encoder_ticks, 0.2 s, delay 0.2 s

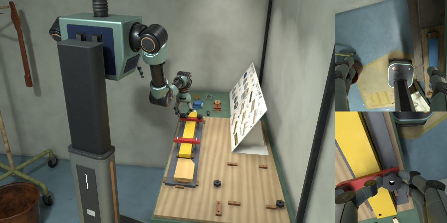R joints 15 -3 80 -3 -94 -90, 504 -215 112, 0 0 -100, -1 100 0, 26, tips 0 -22 145, 12 21 146, -12 21 146. L joints 38 -7 76 -6 -114 92, 594 182 288, 0 0 -100, 0 -100 0, 126, tips 0 75 145, 12 -74 147, -12 -74 147. Torso joints 901. Base. Camera -1102 -833 936, 83 37 -42, 41 -91 0
2219,2008,2953,2008,973,1021,26,0,-22,145,12,21,146,-12,21,146,2479,1964,2918,1975,749,3092,126,0,75,145,12,-74,147,-12,-74,147,901,0,0,2048

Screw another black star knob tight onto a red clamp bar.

2213,2007,2962,2008,972,1629,10,0,-2,137,12,5,141,-12,5,141,2478,1964,2920,1975,748,3092,126,0,75,145,12,-74,147,-12,-74,147,901,0,0,2048
